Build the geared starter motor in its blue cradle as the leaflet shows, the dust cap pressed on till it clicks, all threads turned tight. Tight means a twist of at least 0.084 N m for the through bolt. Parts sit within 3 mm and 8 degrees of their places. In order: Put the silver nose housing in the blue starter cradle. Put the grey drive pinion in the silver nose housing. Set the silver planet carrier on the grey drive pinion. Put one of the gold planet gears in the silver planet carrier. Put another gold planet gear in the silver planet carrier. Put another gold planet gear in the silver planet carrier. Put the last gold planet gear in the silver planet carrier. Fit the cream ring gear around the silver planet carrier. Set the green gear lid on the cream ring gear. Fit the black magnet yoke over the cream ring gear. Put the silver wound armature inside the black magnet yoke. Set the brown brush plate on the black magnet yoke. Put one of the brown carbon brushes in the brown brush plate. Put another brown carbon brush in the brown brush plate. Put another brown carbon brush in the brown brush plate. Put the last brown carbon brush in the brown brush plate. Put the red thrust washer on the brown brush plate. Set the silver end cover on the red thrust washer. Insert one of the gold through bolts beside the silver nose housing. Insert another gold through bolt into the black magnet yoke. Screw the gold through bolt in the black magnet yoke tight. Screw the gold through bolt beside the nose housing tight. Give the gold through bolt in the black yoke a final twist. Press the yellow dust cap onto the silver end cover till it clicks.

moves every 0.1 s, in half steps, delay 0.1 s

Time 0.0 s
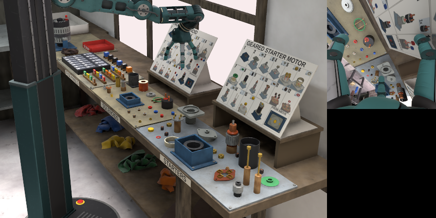C523 R522681810500600500588500453148t500416653i573542653m427542653e475613781

hold
R505502491501496497500t500506500i495497500m505497500
R514504477504492494500t500512500i490494500m510494500
R526510459507484491500t500511500i490494500m510494500
R536512441510478487500t500509500i491495500m509495500
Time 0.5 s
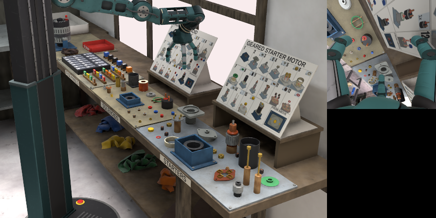C523 R524682806503600502590498457134t500425653i565538653m435538653e475614780

R539514433510474483500t500506500i491495500m509495500
R540516435511472480500t500505500i491495500m509495500
R536518441509470481500t500505500i491495500m509495500
R534518446507470480500t500507500i491495500m509495500
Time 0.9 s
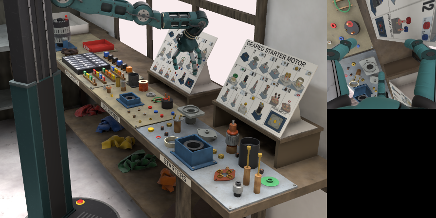C523 R533685793515598512596489476112t500433653i554531653m446531653e477616771

R532518452506470478500t500508500i491495500m509495500
R527520456506472478500t500508500i496498500m504498500
R523518462505472476500t500508500i496498500m504498500
R519518468503472477500t500508500
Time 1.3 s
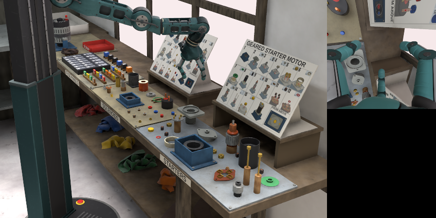C523 R539689783527594522596474497093t500443653i546527653m454527653e476620764

R514518477500470478500t500501500i492496499m508496499
R511516485498470479500t500514498i476486495m524486495
R506516489496470480500t500502500i497498500m503498500
R504516494492470482500i507504501m493504501
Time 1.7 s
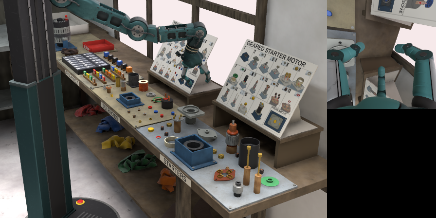C523 R543693778536589529589458518063t500453652i532518651m468518651e472630761

R501512497489470485500
R501508502486468488500t500498500
R498506505482468493500
R497502508479470496500
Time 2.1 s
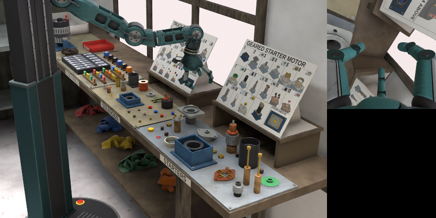C523 R543695777538588530577452543083t500450653i543525653m457525653e469636762

R496500506478470499500
R494498507479470502500
R492496508478472505500
R492494506478472505500
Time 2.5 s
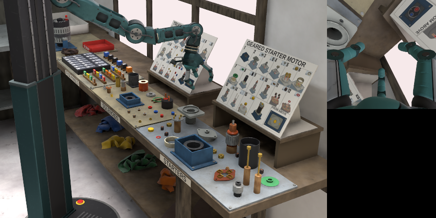C523 R542695779531592524564461566084t500450653i543525653m457525653e469635766

R491494504480470504500
R488494503480468504500
R487494499483468505500
R486494497483468505500
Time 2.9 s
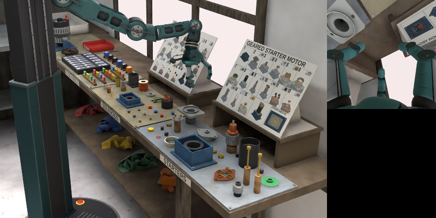C523 R539694779523596515547475585084t500450653i543525653m457525653e470633771

R487492495484468504500
R486492493486466504500
R485494489488466503500
R486494487490466502500
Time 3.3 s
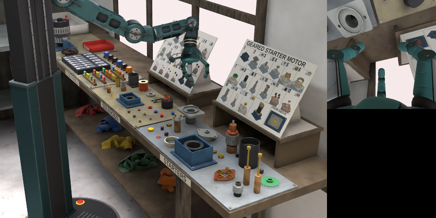C523 R536693778517598510524486596084t500450653i543525653m457525653e467636773

R487496486490464502500
R487498486490464502500
R488498483492464501500
R490498482494464501500
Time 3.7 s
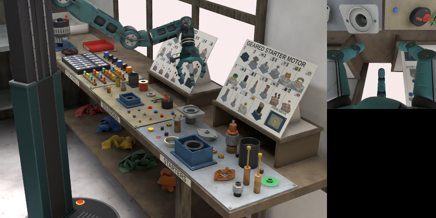C523 R533692775513599507498494600084t500450653i543525653m457525653e462643773

R490498482494466501500
R492500482492466501500
R495502483492464501500
R495502483494464502500
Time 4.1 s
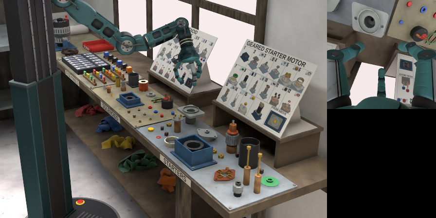C523 R531692770510599504471499596084t500450653i543525653m457525653e458649771

R495502483494464502500
R497502482496464502500
R498504479496464502500
R500504478494464502500
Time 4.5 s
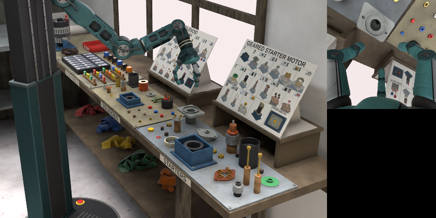C523 R530692767508600503446502584084t500450653i543525653m457525653e454653768

R498504481494464502500
R501504482497464503500
R500506480497464503500
R502506480497464503500
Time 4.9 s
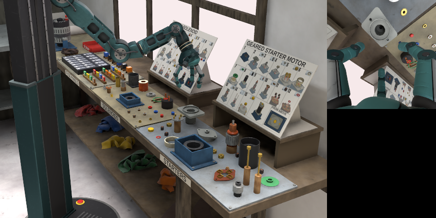C523 R530693762505600501424502565084t500450653i543525653m457525653e452656764

R502506480499464503500
R502504480499464503500
R502504480499464503500
R503506481499466503500
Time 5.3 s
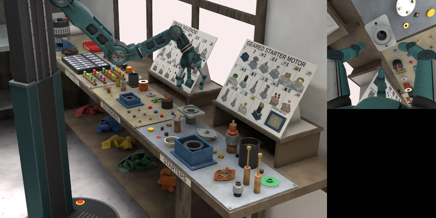C523 R530694758502600501409501542084t500450653i543525653m457525653e451657761

R502506484499470503500
R502504488498478501500
R501502493498488501500
R501500497500496500500
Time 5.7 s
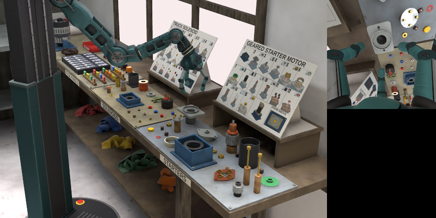C523 R531695755500600500403500523084t500450653i543525653m457525653e451658757

hold
hold
R497502499
R499514498
R501530497
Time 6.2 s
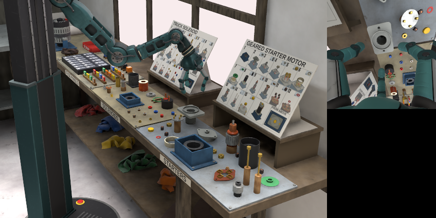C523 R531695754500600500403500522084t500450653i543525653m457525653e451658757

R500544500
R500554500
R500558500
R500558500
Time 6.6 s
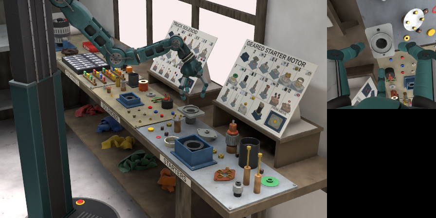C523 R531704754500600500403500522084t500450653i543525653m457525653e449659757

R500554500500500500500
R500546500
R500534500
R500522500
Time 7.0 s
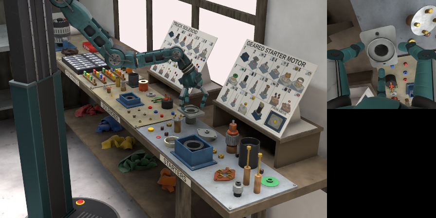C523 R531716754500600500403500522084t500450653i543525653m457525653e448660757

R500510500
hold
hold
Rt500503500i498499500m502499500
Rt500505500i496497500m504497500
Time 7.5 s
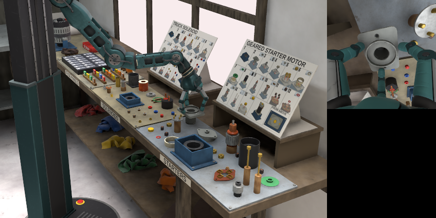C523 R531719754500600500403500522084t500450653i543525653m457525653e448660757

Rt500505500
Rt500505500i496497500m504497500
Rt500505500i495497500m505497500
Rt500505500
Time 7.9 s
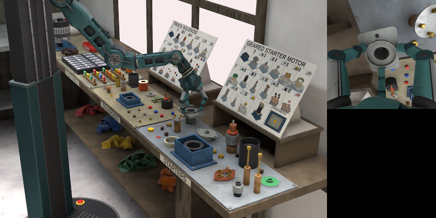C523 R531719754500600500403500522072t500456653i538522653m461522653e448660757

Rt500502499i498499499m502499499
Rt500514496i483490495m517490495
Rt500526491i468482487m532482487
Rt500527491i467481486m532481486
Rt500522493i470483487m530483487
Ri469482486m531482486
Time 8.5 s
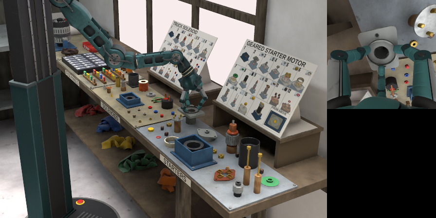C523 R531718754501600500403501522058t500464651i533519651m467519651e448660757

Rt500523492i468482486
R496508500t500524491i467481484m533481484
hold
Rt500526490i465480483m534480483
R496504500i464479482m535480482
R496500500t500527489i463479481m536479481
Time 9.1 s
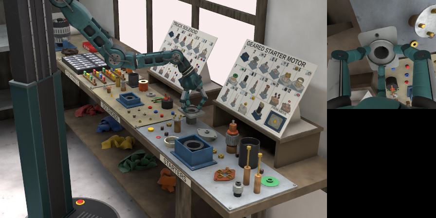C523 R531718754501600500403501522058t500464651i533519652m467519651e448660757

R497496499t500528488i463478479m537479480
R497488499t500529488i462478478m538478479
R499478498
R500466500500504500500
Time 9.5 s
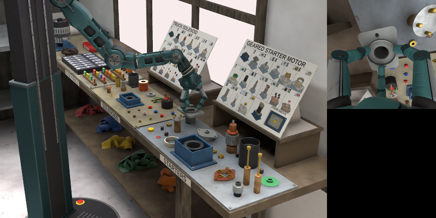C523 R531717754500600500403500522058t500464651i533519652m467519652e448660757

R493436505500512500500
R483410512500518500500
R467400519500526500500
R452404525500530500500
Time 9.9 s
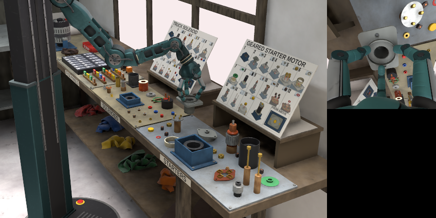C523 R528703755500600500405500532058t500464651i533519652m467519652e448660758

R442412531500532500500
R435418536500532500500
R431424538500530500500
R434430535501526502500
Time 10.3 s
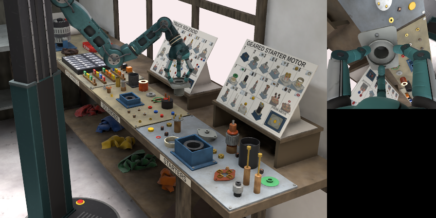C523 R515684762501600500416501554058t500464651i533519652m467519652e445662763

R446446527501520502500
R463460520499512503500
R482478510
hold
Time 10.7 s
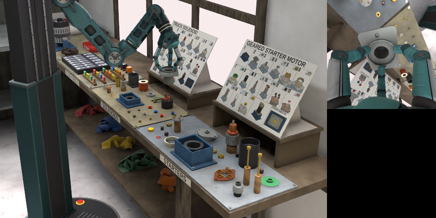C523 R505674768500600500423500564058t500464651i533519652m467519652e445661767

R500498500500500500500
hold
B500500499
B497500492
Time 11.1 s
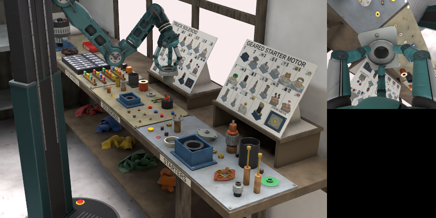C523 R505674768500600500423500564058t500464651i533519652m467519652e445661768

B491500478
R497496497 B485501461
B480501447
B476501439
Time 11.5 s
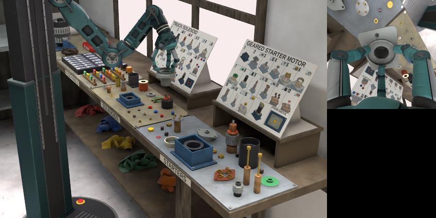C523 R502674759500600500429500570058t500464651i533519652m467519652e442661765

R496496500 B474502434
R498496501500502500500 B473502430
R500498500 B474502434
B477501441
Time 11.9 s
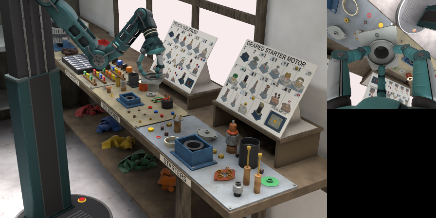C523 R487674740500600500445500584058t500464651i533519652m467519652e431661759

B480501450
R501498501 B485501461
B491501475
hold
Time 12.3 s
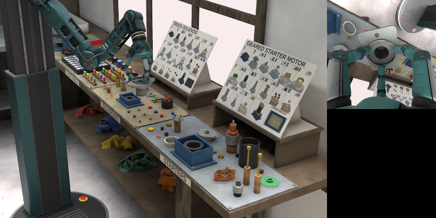C523 R476674730500600500458500591058t500464651i533519652m467519652e422661755

R504498501500498500500 B504500496
B513500493
B522500485
B530500478
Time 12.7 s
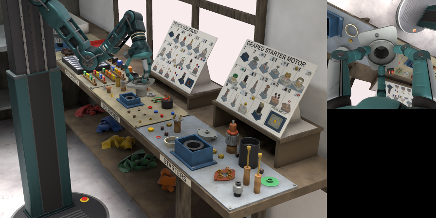C523 R477674726500600500459500591058t500464651i533519652m467519652e422661753

R501500490 B537499471
B543499466
B549498464
B555498461
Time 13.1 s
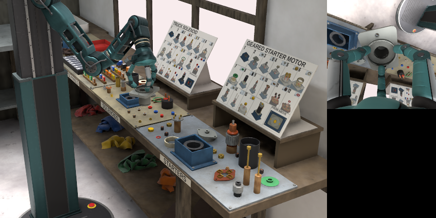C523 R482674701500600500467500594058t500464651i533519652m467519652e429661735

B561498458
B564497456
B567497452
B569497452
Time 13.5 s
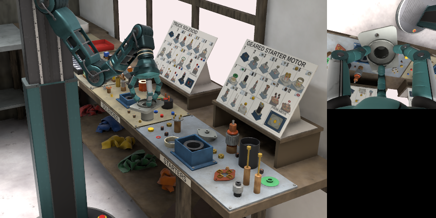C523 R485674663500600500480500598058t500464651i533519652m467519652e436661705

R496496498 B570497452
B570497451
B568497452
B566497454
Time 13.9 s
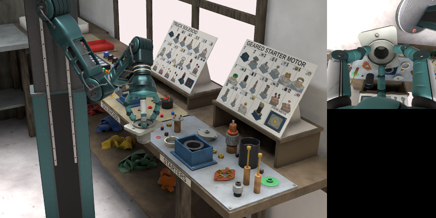C523 R482674619500600500495500600058t500464651i533519652m467519652e441661668

B563497457
B559497460
B554497463
B549498468
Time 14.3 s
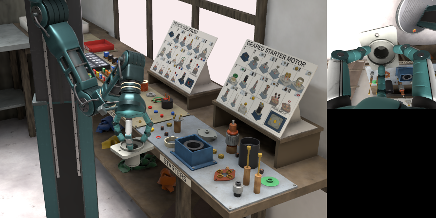C523 R474674581500600500508500600058t500464651i533519652m467519652e440661635

B542498474
B534499477
B527499482
R501494508 B519499488
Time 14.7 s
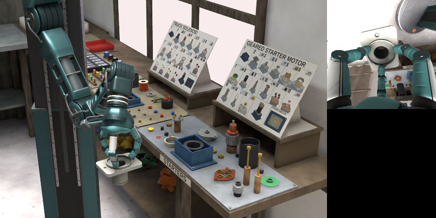C523 R467674558500600501516499599058t500464651i533519652m467519652e437661612

B511499493
B504499499
B501499505
B502499511
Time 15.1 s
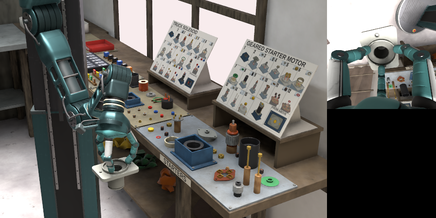C523 R466674553500600500518500598058t500464651i533519652m467519652e436661606

B505499518
B508499526
R501500496 B510500535
B511500542
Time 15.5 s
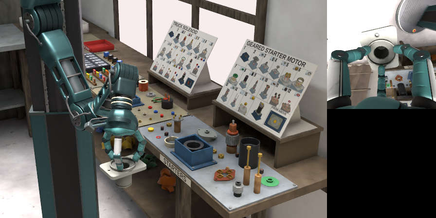C523 R472674555500600500512500599058t500464651i533519652m467519652e439661606

B512500547
R501496504 B514500553
B516500559
B518500565
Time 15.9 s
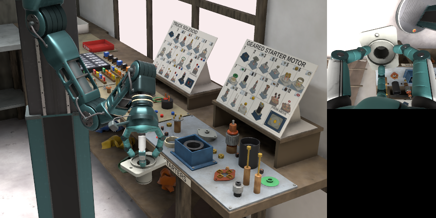C523 R488674561500600500497500600058t500464651i533519652m467519652e446661606

R501498498 B519501571
B520501577
B521501579
B522501582
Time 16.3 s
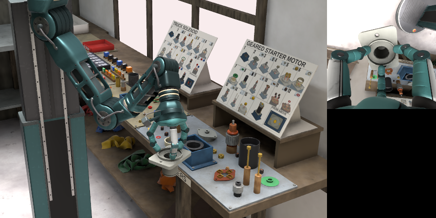C523 R508674572500600500477500597058t500464651i533519652m467519652e458661608

R501496503 B522502586
B523502589
B523502588
B524502588
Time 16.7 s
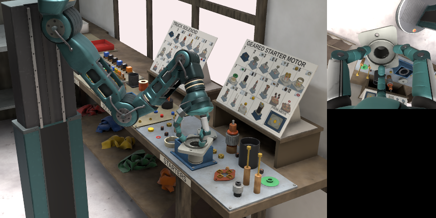C523 R528674592500600500454500589058t500464651i533519652m467519652e471661614

B524502589
B524502588
B523502586
B522502583
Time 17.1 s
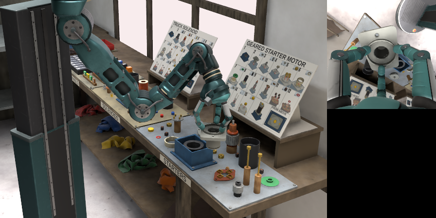C523 R544674616500600500433500574058t500464651i533519652m467519652e482661623

B522502581
B521502578
B520502573
B519502568
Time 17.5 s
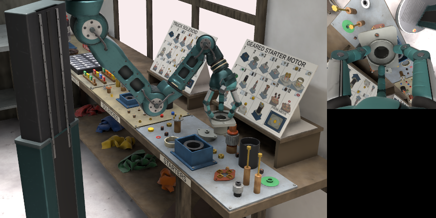C523 R552674642500600500417500556058t500464651i533519652m467519652e491661634

B518502563
B516502557
R498496498 B514502550
B512502544
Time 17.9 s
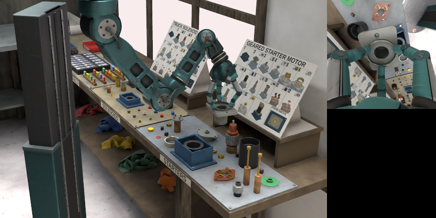C523 R554674663500600500408500540058t500464651i533519652m467519652e495661645

B511501538
B510501532
R500498498 B507501525
B505501518
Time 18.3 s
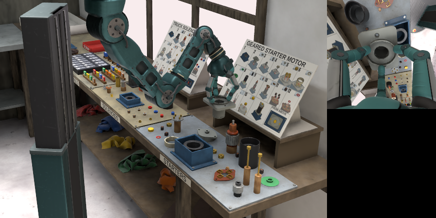C523 R553674676500600500404500529058t500464651i533519652m467519652e497661651

R498496498 B503501512
R498494498
hold
R498496498
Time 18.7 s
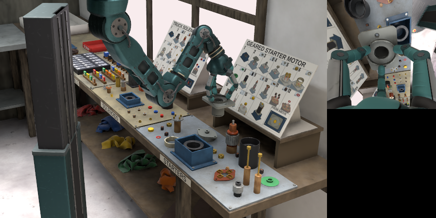C523 R553674679500600500403500526058t500464651i533519652m467519652e498661653

hold
hold
hold
R500500500 B500500500
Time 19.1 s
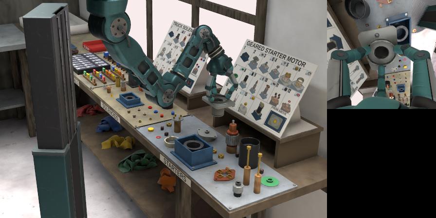C523 R553674679500600500403500526058t500464651i533519652m467519652e498661653

R498512500e502514500
R498526498e502528502
R498528498e502532502
R500518500e502522502
